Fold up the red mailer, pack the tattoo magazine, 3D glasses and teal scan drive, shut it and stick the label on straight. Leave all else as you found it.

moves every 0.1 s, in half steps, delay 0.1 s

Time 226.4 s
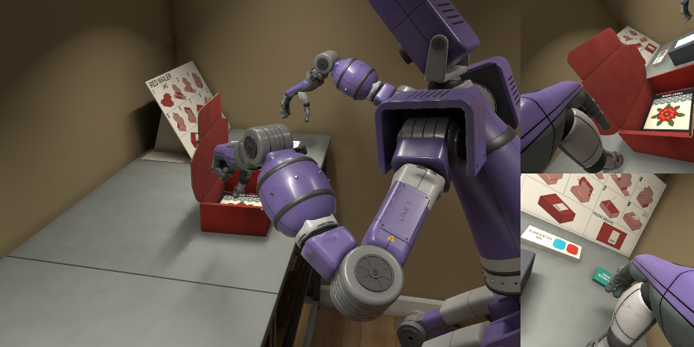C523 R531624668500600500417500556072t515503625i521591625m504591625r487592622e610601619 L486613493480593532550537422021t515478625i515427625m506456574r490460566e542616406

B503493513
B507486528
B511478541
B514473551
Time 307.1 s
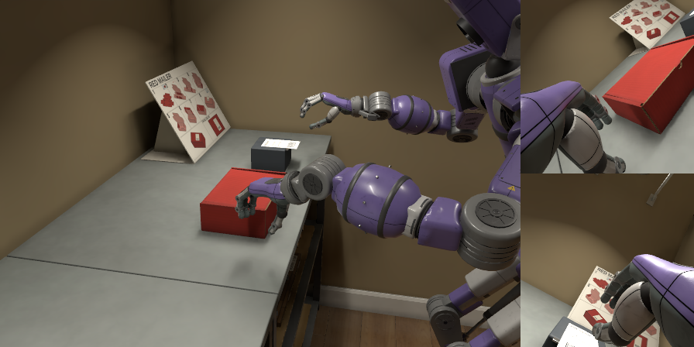C523 R538616622424565503436424514030t515524624i521569626m504570625r488570622e661624630 L502633488475594522571533438050t515486625i521421626m504420626r488420622e591605420

R498528501501500502500e495552489 L499528498501500502500e502562508
Re494540492 Le500548509
hold
hold
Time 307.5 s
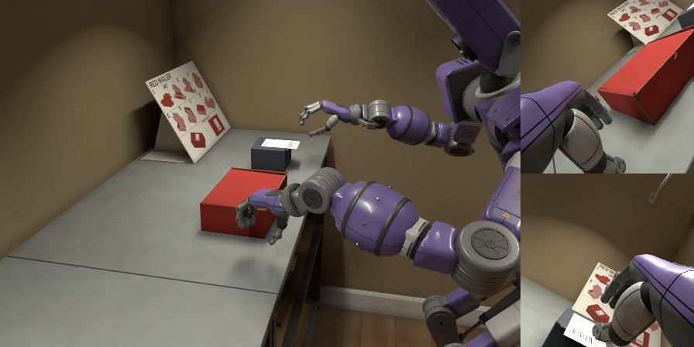C523 R538619622423564503437424514030t515524624i521569626m504570625r488570622e660632629 L502637487475594523571534438050t515486625i521421626m504420626r488420622e592614421

hold
hold
R504528500
R504554500
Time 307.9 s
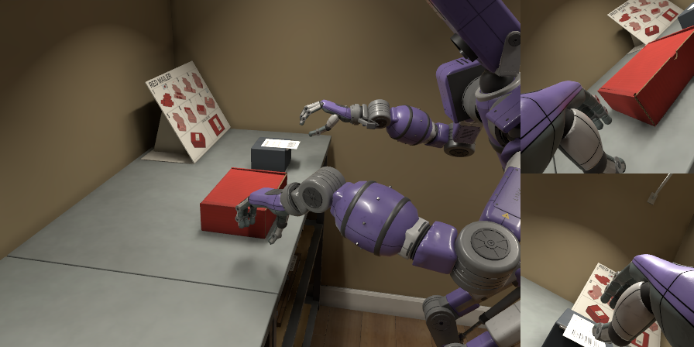C523 R538622622423564503437424514030t515524624i521569626m504570625r488570622e661632628 L502637487474594523571534438050t515486625i521421626m504420626r488420622e592614421

R488562503
R472558506
R477536506 L498500501
hold
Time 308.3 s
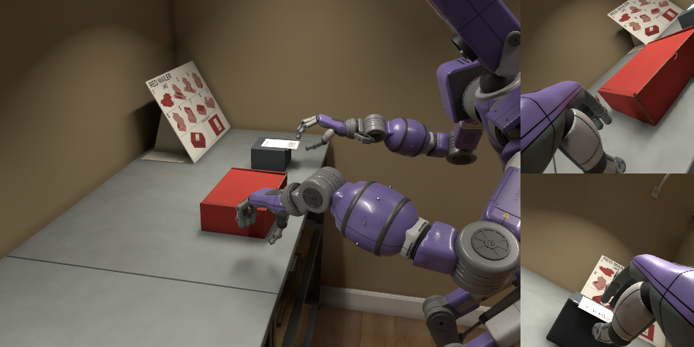C523 R534633623423564503437424514030t515524624i521569626m504570625r488570622e659637623 L502637487475594523571534438050t515486625i521421626m504420626r488420622e591614422

hold
hold
R478504506t500501500m500499500r500499500
R460508509t500503500i500497500m500497500r500497500
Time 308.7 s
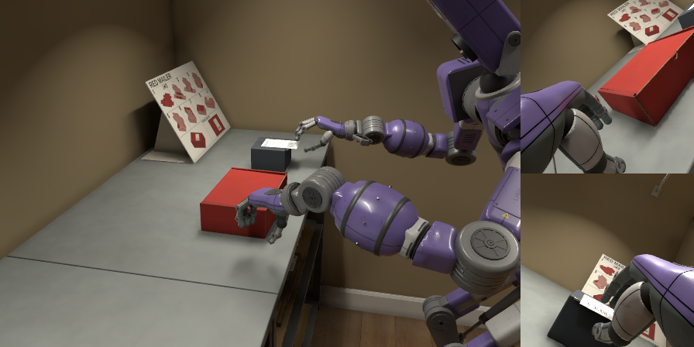C523 R533633623423564503437424514030t515524624i521569626m504569625r488570622e658637624 L502637487474594523571534438050t515486625i521421626m504420626r488420622e591614422

R459506508t500505499i500496499m500498499
R472502506t500502500i500497500m500498500r500498500
R486498504i500499500r500496500
R498496501t500507499i500496499m500498500r500494500
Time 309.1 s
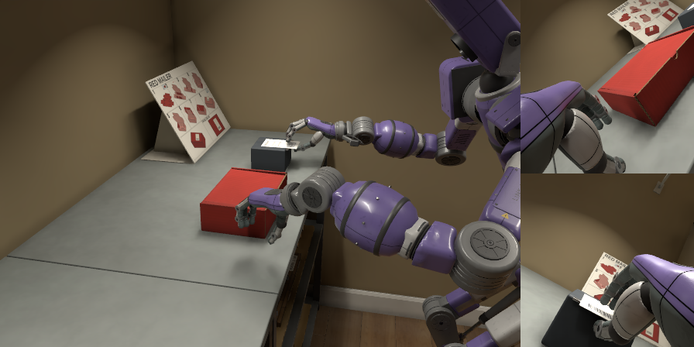C523 R527634625423564503437424514024t515528624i521566625m504567625r488566622e652637625 L502637487474594523571534438050t515486625i521421626m504420626r488420622e591614422

R502494499t500501500i500498500r500498500
R502492499t500503500i500496500m500495500r500495500
R502490499t500502501
R502490499i500496500m500495500r500494500
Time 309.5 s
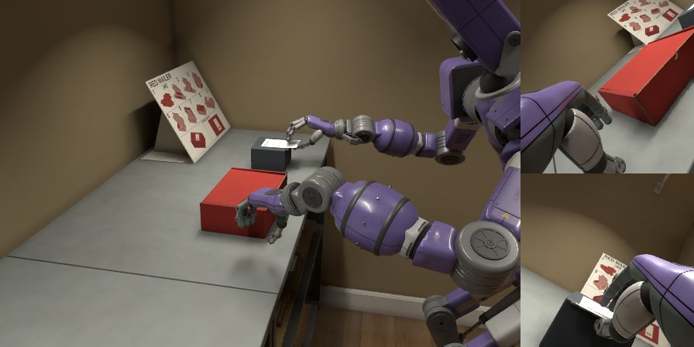C523 R527632625423564503437424514015t515532624i521561625m504562625r488560622e652637625 L502637487475594523571534438050t515486625i521421626m504420626r488420622e591614422

R502492499t500504500i500496500m500495500
R500494500t499505500i500496500m500495500
Rt500505499m500499500
Rt501513496i500493498m500497499
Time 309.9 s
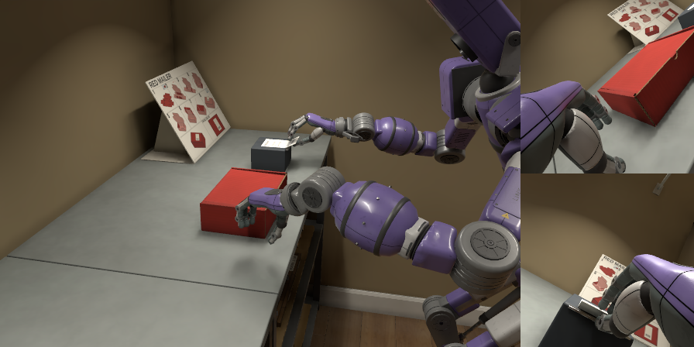C523 R527631625423564503437424514005t515537624i521557625m504557625r488557622e652636626 L502637487475594523571534438050t515486625i521421626m504420626r488420622e591614422

Rt500503500i500496500m500496500r500497500
Rt499500501i500497500m500495500r500494500
Rt500497501i500501500m499500500
Rt501510496i499496498m500499498
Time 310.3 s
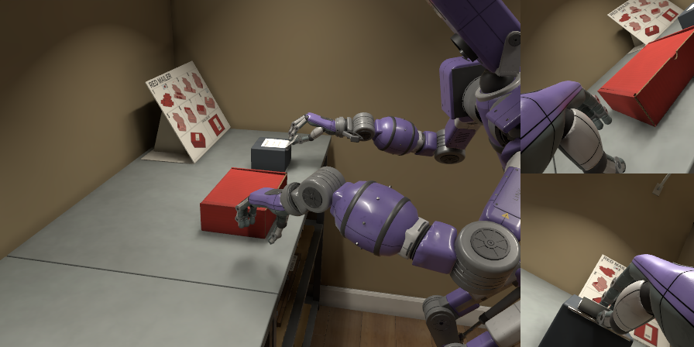C523 R527630625423564503437424514000t515539624i521554625m504554625r488552622e652636626 L502637487474594523571534438050t515486625i521421626m504420626r488420622e591614422

Rt502521491i499490495m500495497r500495498
Rt503526487i499486493m501493496
Rt503524488r501494497
Ri499486494r502493497
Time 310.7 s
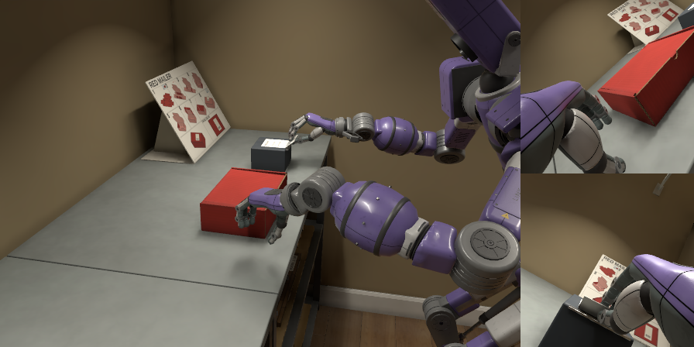C523 R527631625423564503437424513000t515543623i520552624m504553624r487552622e652636626 L502637487475594523571534438050t515486625i521421626m504420626r488420622e591614422

hold
Rr501493497
Rt503523489
R500500500
R500490500
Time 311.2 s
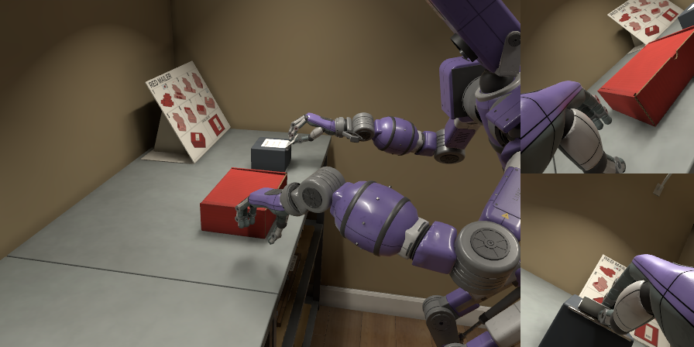C523 R527631625423564503437424513000t515543623i519552624m505553624r487552622e652636626 L502637487475594523571534438050t515486625i521421626m504420626r488420622e591614422

R498478501
R495468502
R491466504i501485493m500493497r500499500
R486464504
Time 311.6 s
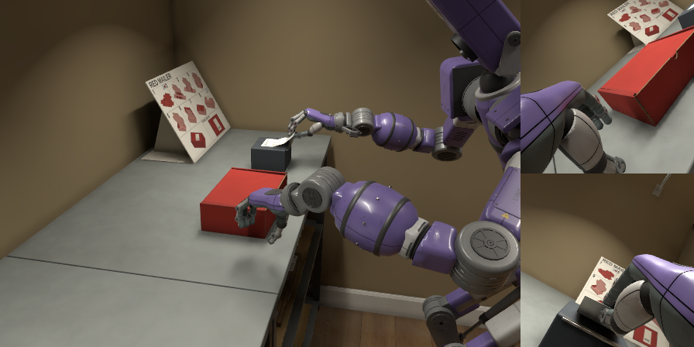C523 R526625625423564503437424514000t515543623i518553624m504553624r488546620e649634629 L502637487475594523571534438050t515486625i521421626m504420626r488420622e591614422

R484462503
R480458505
R480452505
R488436503
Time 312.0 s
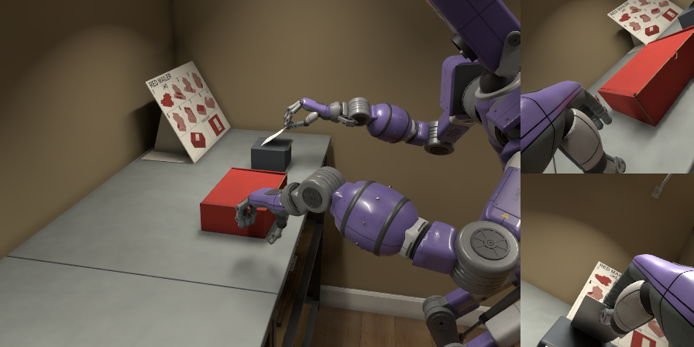C523 R522616626423564503437424514000t515543623i518553624m504553624r488547621e644630633 L502637487475594523571534438050t515486625i521421626m504420626r488420622e591614422

R500428500
R504448498
hold
hold
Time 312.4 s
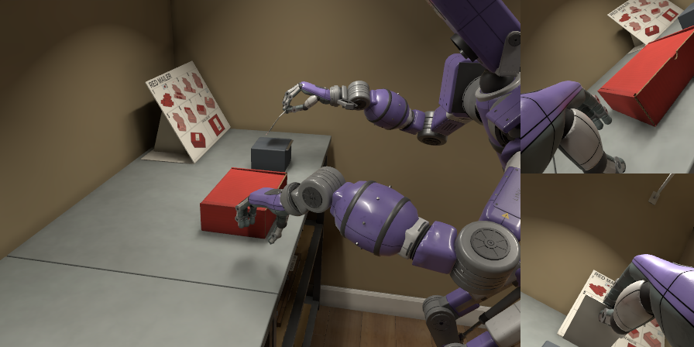C523 R522606626423564503437424514000t515543623i518553624m504553624r488547621e641625636 L502637487474594523571534438050t515486625i521421626m504420626r488420622e591614422

hold
R500500500
R498500495499500503500
R486498460501500506500
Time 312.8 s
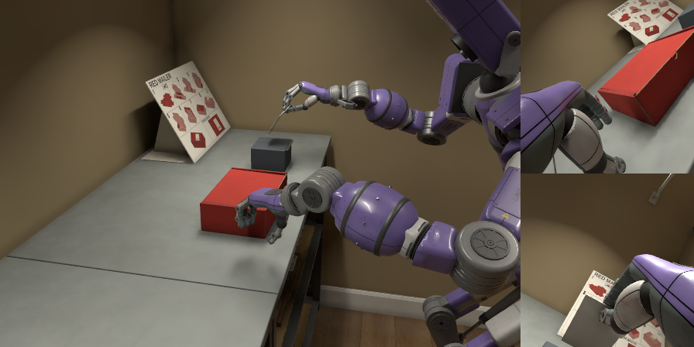C523 R522606625423564503437423514000t515543623i518553624m504553624r488547621e641625636 L502637487474594523571534438050t515486625i521421626m504420626r488420622e591614422

R475494421502502510500t503522489i502484492m500494497r500501500
R470492400503502512500
R470490395503500512500
R469492398503500512500t504521490i503483492m501495498r500499500e437548425
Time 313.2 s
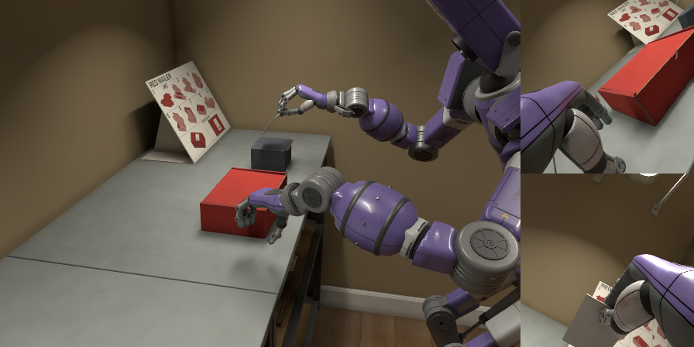C523 R515604606418557504444418513000t514543622i517553624m504553624r488548621e628638623 L502637487475594523571534438050t515486625i521421626m504420626r488420622e591614422

R470492401503502512500e442542421
R470494400502502514500
R470498400502500514500t502521490i500485493m500494497r500501500
R469506398503500512500
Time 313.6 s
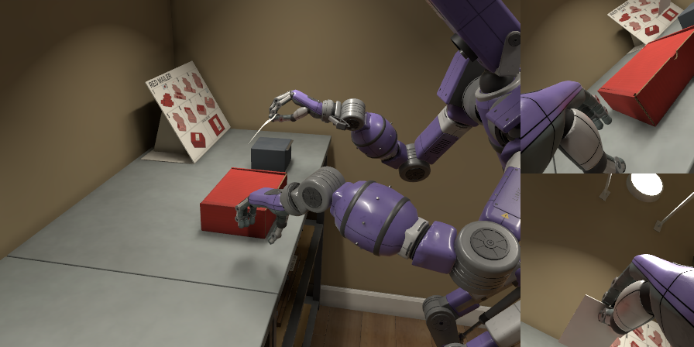C523 R509603585413549506452413512000t515543623i521553624m504553625r488547621e617646604 L502637487475594523571534438050t515486625i521421626m504420626r488420622e591614422

R470512401503500512500
R470514401503500512500i499486494r500499500e478516413
R470516400503500512500e476504438
R470516401503502512500e472496458
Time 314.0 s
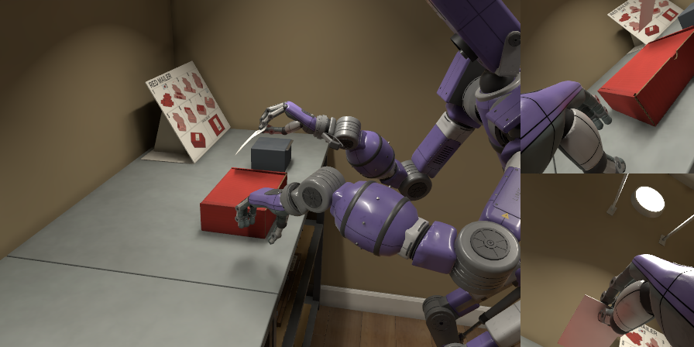C523 R502605564409542508459409510000t516543623i524552624m504554625r488547621e611650585 L502637487475594523571534438050t515486625i521421626m504420626r488420622e591614422

R470518401503502512500i496489495r500501500e468490464
R476528419502500510500e475490479
R482534440502500508500i497488494m501492496e483490492
R490524467t504522490i498485493m501491496r500498499e488494499
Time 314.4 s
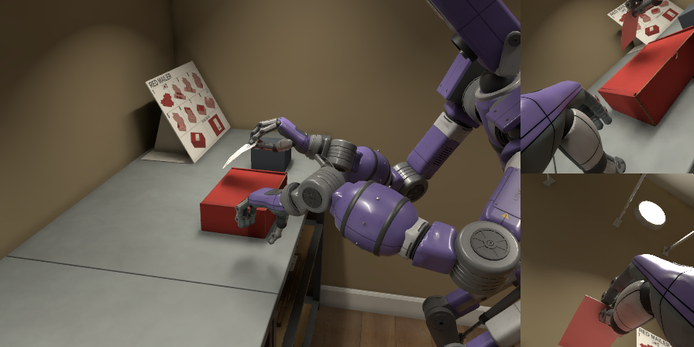C523 R497610546407534510466406509000t515543623i522553625m504554625r488548621e606648580 L502637487475594523571534438050t515486625i521421626m504420626r488420622e591614422

hold
R500502500500498500500
Ri500483492
hold
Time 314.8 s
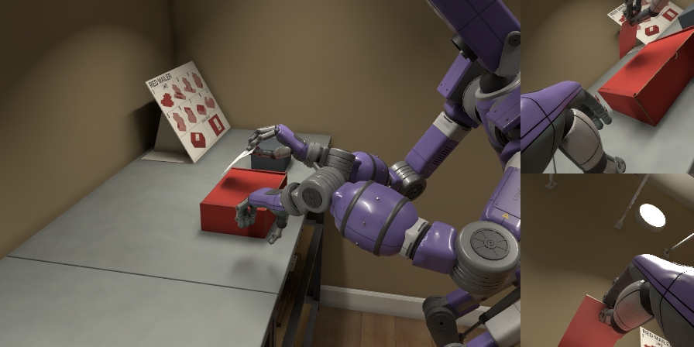C523 R496611545406534509467406509000t514543623i518553625m504553625r488546620e605648580 L502637487475594523571534438050t515486625i521421626m504420626r488420622e591614422

hold
Ri502482491
hold
R499498503
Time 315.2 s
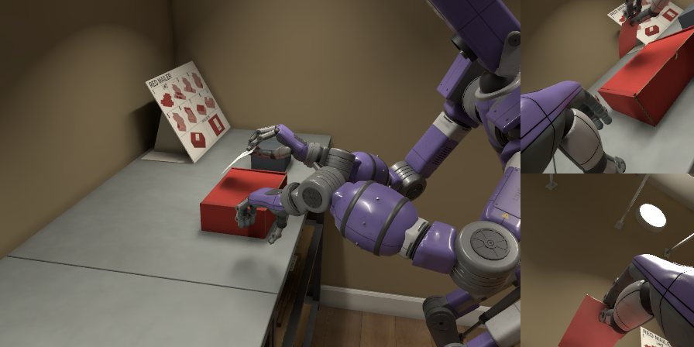C523 R496611545406534509467406509000t516543623i523552624m504553625r488546620e605648580 L502637487475594523571534438050t515486625i521421626m504420626r488420622e591614422

Ri497486494
hold
hold
R501514497496508502500i498484493e499500494 L487488524496492495500t500498500i500502500m500501500r500502500
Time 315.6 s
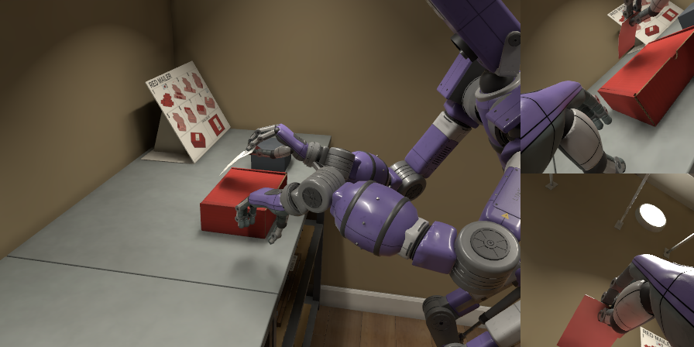C523 R496611545406534509467406509000t516543623i521553625m504553625r488546620e605648580 L502637487475594523571534438050t515486625i521421626m504420626r488420622e591614422

R503526497492514502500e498500492 L474476549493486490500t500491499i500505499m500503499r500505500
R507532497t503521490i500483492e499498507 L468470561493484490500t500495500i500504500m500505500
R512532497i502481490e502498523 L467468559493482490500t500492499i500505500m500503500r500505500
R518532496e504498529 L467468559492482488500t499500500i500501500r500502500
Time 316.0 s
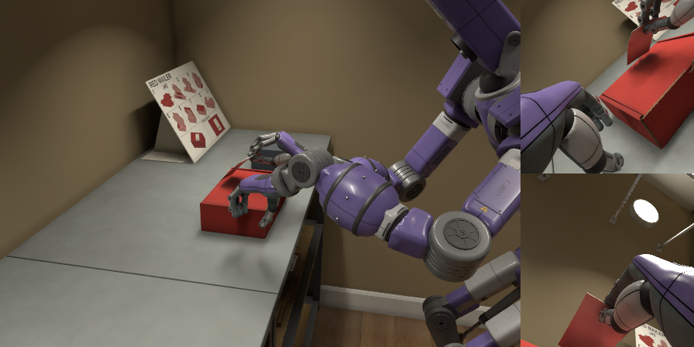C523 R498617544407533514468406514000t515543623i518553625m504552625r488546620e605648582 L496631498480597516580526445039t515479624i521426625m504424625r488425622e580613432

R520532495e505498526 L467470559492482488500t500498500i500504500m500505500r500504500
R520534495i500483492e510502517 L467470559493484490500t500496499m500502499
R518534496e514508507 L467470557493484490500t500499500i500501500m500501500
R514536496e516508501 L467470559492482488500t500497500i500503500m500504500r500503500
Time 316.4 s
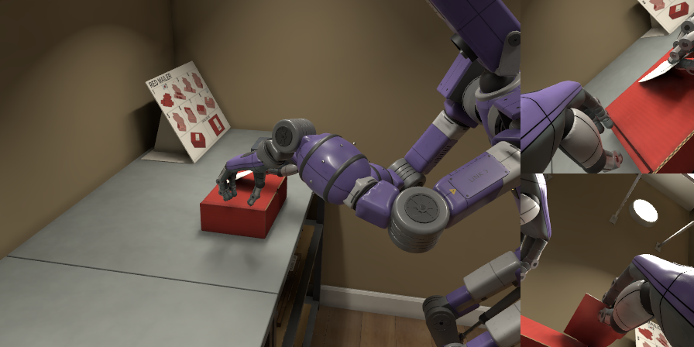C523 R502624543407533514468406514000t516543623i520553625m504552625r488546620e607648586 L489625511487599509588515455033t515476624i521429625m504427625r488429622e568607448

R508534498e513506499 L467470559492482488500t500495499i500504499m500502500r500504500
R504522498e506504499 L467470559493484490500t500500501i500502500m500501500r500502500
L472474559494486492500t500498500i500503500m500504500r500502500
L491488572496490495500t500493498i500504499m500503499
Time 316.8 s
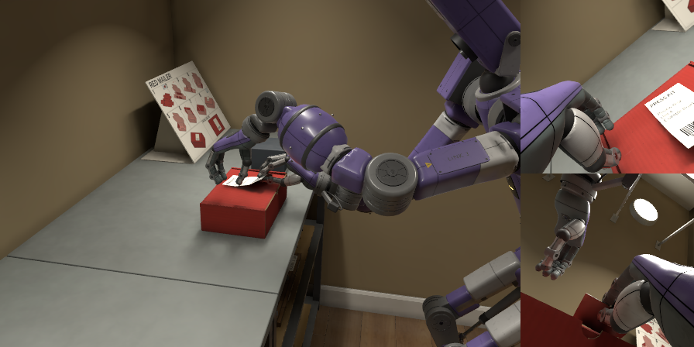C523 R503629543407533514468406514000t516543623i520553625m504552625r488546620e609649586 L482619523495600502594505465028t515474624i521432625m504430625r488432622e560597466

L512504585497496499500t500499500i500501500m500501500
L522512591t500499500i500501500m500500501
L522514587t501491498i500505499m500503500
L520522572t500501500i500499500m500501500
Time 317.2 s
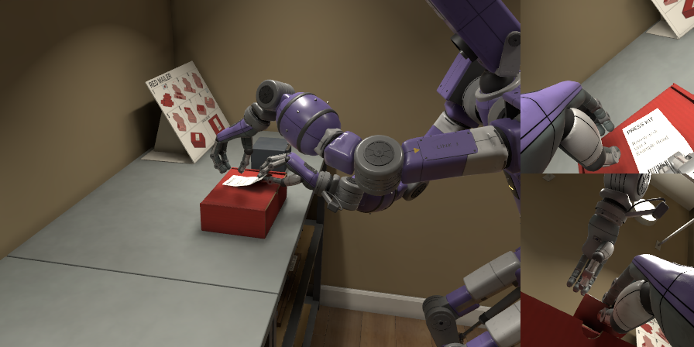C523 R503629543407534514468406514000t516543623i520553625m504552625r488546620e609649586 L486620542496600501594504467019t515469623i521436625m504433625r488433622e560596480

L513530547t500494499i500503499m500503499
R500500500 L506534523t499506502i500497501m500500501
Rt501521490r501498500 L502532508
L500534500
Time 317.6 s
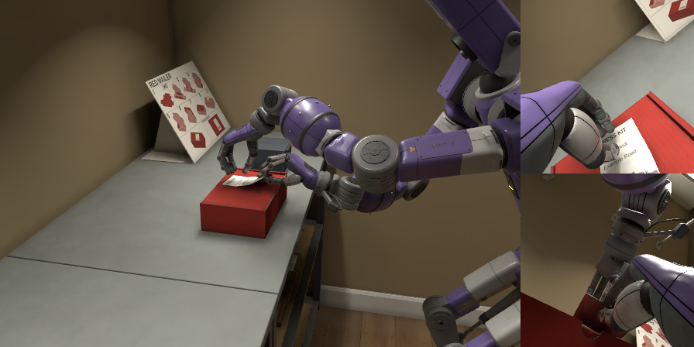C523 R503629543407534514468406514000t516543623i520553625m504552625r488546620e609649586 L488627548496600501594504467021t515470624i521435625m504434626r488433622e561599485

L500534500
L500530500m500500499
L500534500
L499534498
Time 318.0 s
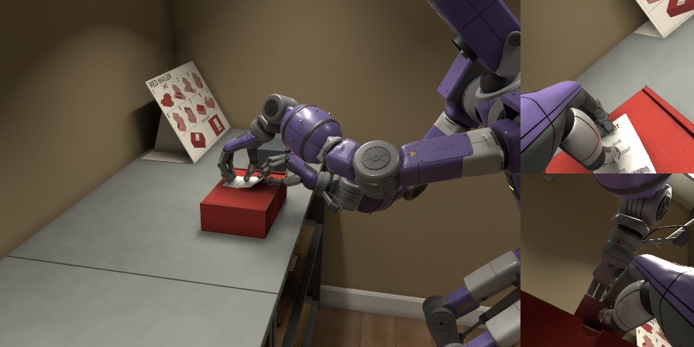C523 R503629543407534514468406514000t516542623i520552625m504552625r488548622e609649586 L488631549495600502594505467022t514471624i521434625m504434625r488433622e561601485

Lt502502501
Ri500484492m500494497r501495497
Lt502497500i500502500m500501500
Lt502493499i500505499m500502500
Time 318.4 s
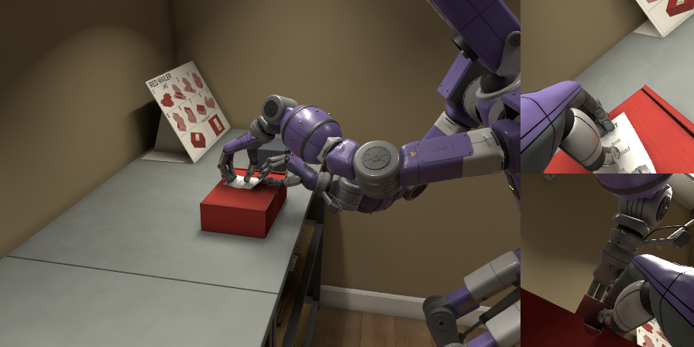C523 R503630543407534514468406513000t515542623i517552624m503552625r488549622e609649586 L488631548496600502594505467022t514471624i521435625m504434625r488433622e561601485

Ri503481491m501495497r501494496
hold
Lt501496500i500499500
R498502501500500500500t501522490i501484492r501495497 Lt501499501
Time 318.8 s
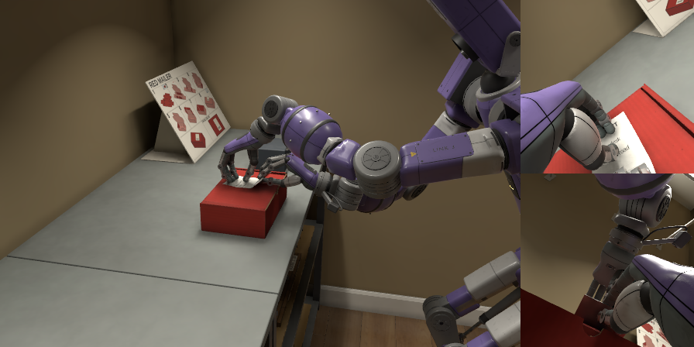C523 R503629543407534514468406513000t516542623i519551625m504552625r488548621e609649586 L488631548496600502594504466015t514467623i521439624m504436625r488433622e561601485

hold
hold
Ri502482491
R496502502500500500500
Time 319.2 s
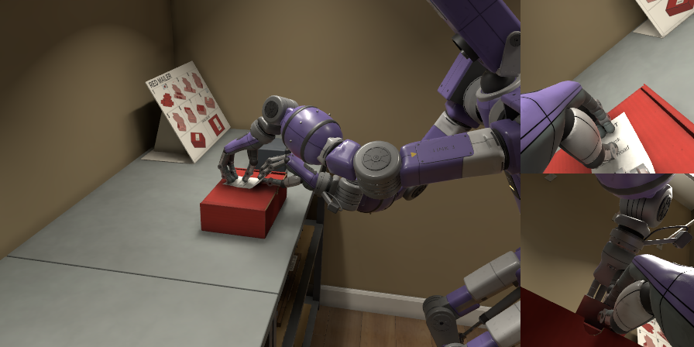C523 R503630543407534513467406513000t515542623i518552624m504552624r488549621e609649586 L488631549496600502594505466014t514466623i521437624m504436625r488433622e561601485

Rt501522490i501483491
Rt500522490i499486493
Ri499487494
R496502502t499521490i500486493
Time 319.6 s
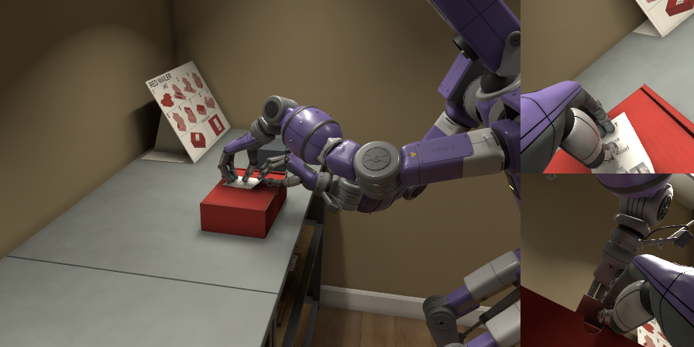C523 R503630543407534513467406513000t515542623i519552625m504552624r488549621e609649586 L488631549496600502594505466014t514465623i521437624m504436625r488433622e561601485

Rt500521490i501485492r501493496
Ri497490495m500496498
R497502499i495493497
hold
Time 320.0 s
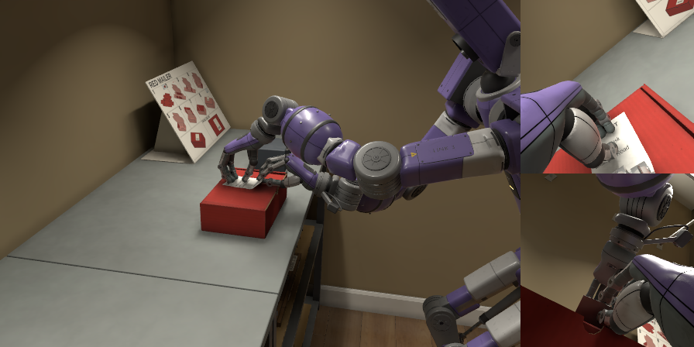C523 R503630543407534513467406513000t515542623i522552625m504552624r488549621e609649586 L488631549496600502594505466014t515465623i521437624m504436625r488433622e561601485

Ri497487494
Rt501521491i498485494
Rt501516493i499489495m501496498r501495497 Lt501508502i500497501m500498501
Rt500506498i500497498m500499499r500498499 Lt501509502m500498500
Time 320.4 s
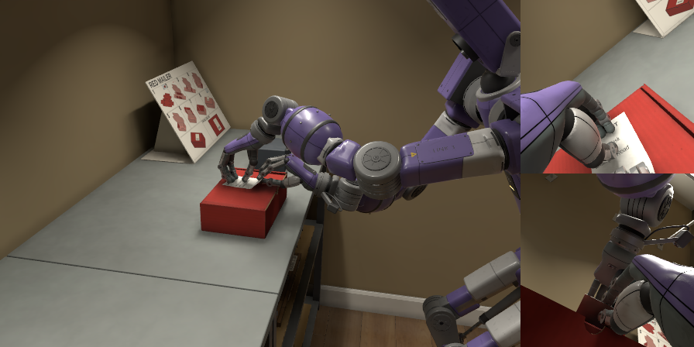C523 R503630543407534513467406513000t515542623i521552625m504552625r487550621e609649586 L488631549495600502594505466014t514465623i521437625m504435625r488433622e561601485

Rt500499500i500501500m500501500r500501500 Lt501510502m500499500
Ri501502500m500501500r500501500 Lt501511502
Rt500498500i501502500m500502500r500502500 Lt501512503i500499500
Rt500498500i500503500m500503500r500502500 L498502501500500500500t501513503
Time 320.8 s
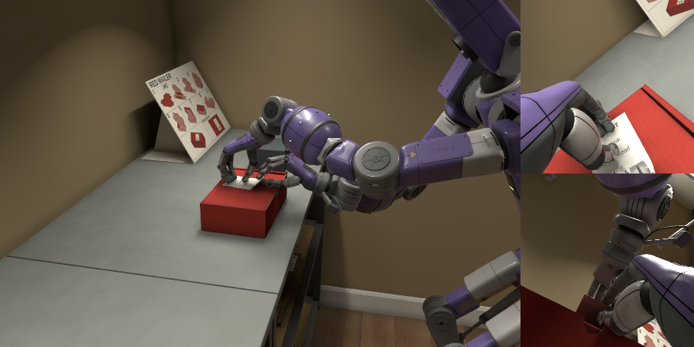C523 R503630543407534513468406513000t515540623i522555625m504554625r487552621e609649586 L488631549495600502594505467017t515467623i521436625m504434625r488433622e561601485

Rt499495500i500505500m500506500r500506500 Lt501513503i500498500
Rt499493500r501505499 Lt500511502
Rt499491501i500503501m500504501r500507500 Lt500505501
Rt500491502
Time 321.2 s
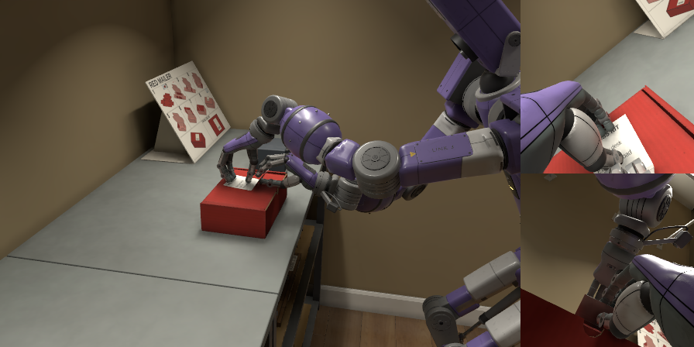C523 R502629543407534513468406513007t515537623i522560625m504560625r488558621e609649586 L487631549495600502594505467029t516478625i521434625m504434625r488433622e561601485

Rt500490501r500503501 Lt500501500
Rt500490502 Lt499500500
R502506499t499490502 Lt500499500
R505506498501500502500t499489502i499501500r500501500 Lt500498500
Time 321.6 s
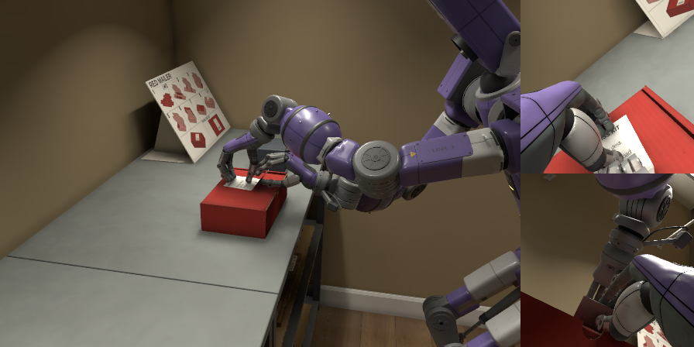C523 R503629543407534513467406513011t515534624i522560626m503561626r488561622e609649586 L488631549495600502594505467028t515477625i521434625m504434625r488433622e561601485

R510506498 Lt500497499
R514506496t499490501m500501500 Lt500496499
R517506494500500500500 Lt499495499
R519506494i500501500m501502500r500501500 Lt499494499
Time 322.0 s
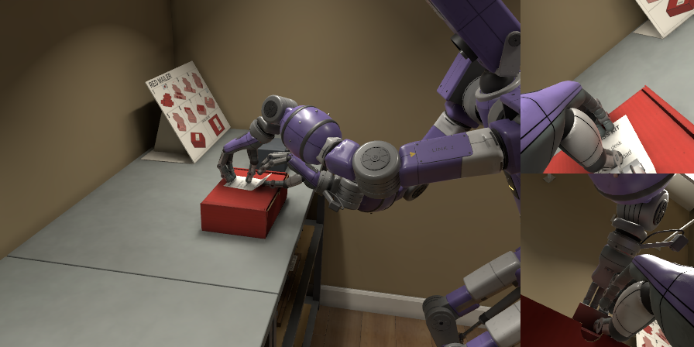C523 R505628542407534513468406514018t515529625i521561626m503561626r487562622e610650586 L487631549496600502594505466027t515476625i521434625m504434625r488433622e561601485

R519506494500500500500 Lt499494499
R519506494i500501500m500501500 Lt500494499
R519506494t499495500
R519506494i500501500m500501500r500501500 Lt500496500
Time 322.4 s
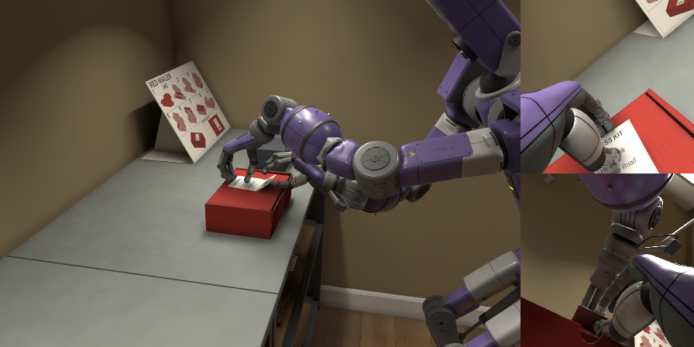C523 R508628542407534513468406514020t515527625i521562626m504563626r487563622e612651586 L488631549496600502594505466023t515472624i521434625m504434625r488433622e561601485

R520506495t500496500 Lt500497500
R517506494t500497500
hold
hold
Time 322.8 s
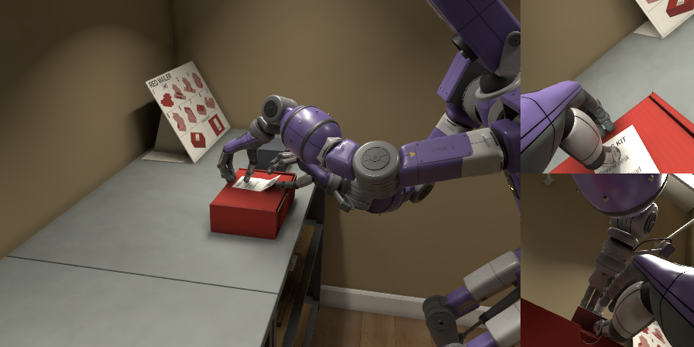C523 R510628541407534514468406514020t515528625i521563626m504564626r487564622e614651586 L488631549496600502594505466022t515471624i521434625m504434625r488433622e561601485

Rt500497500
Lt500499500
R502506499
R507504497
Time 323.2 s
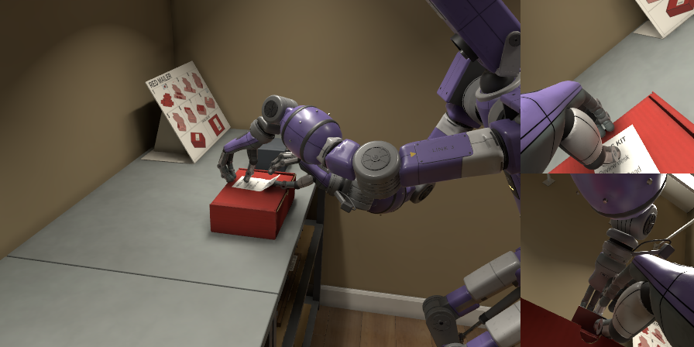C523 R511628541407533514468406514018t515530624i521563626m504564626r487564622e614651586 L488631549495600502594505466022t515471624i521434625m504434625r488433622e561601485

R512502497
R512500497 Lt500499500
R509500496
Lt501500500
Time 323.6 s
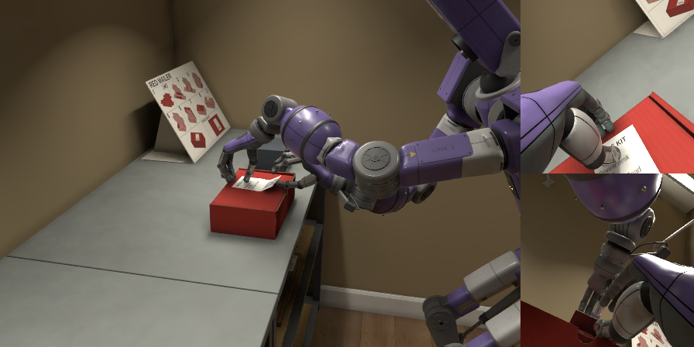C523 R513627540407534514468406514020t515528624i521563626m504564626r487564622e615652586 L488631549495600502594505466022t515471624i521434625m504434625r488433622e561601485

Rt499498501
R500502500
Rt500499500
hold
